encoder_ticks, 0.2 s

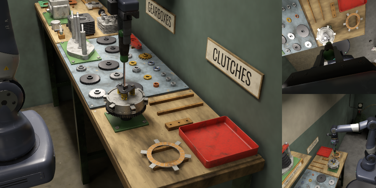R joints -12 13 85 0 83 11, 433 77 307, -1 0 -100, 1 -100 0, 31. Torso joints 478. Base. Camera 83 -880 715, 33 79 -51, 92 -39 0
1917,2199,3010,2048,2990,2174,31,478,0,0,2048

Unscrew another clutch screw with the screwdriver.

1912,2202,3011,2044,2985,1837,21,478,0,0,2048
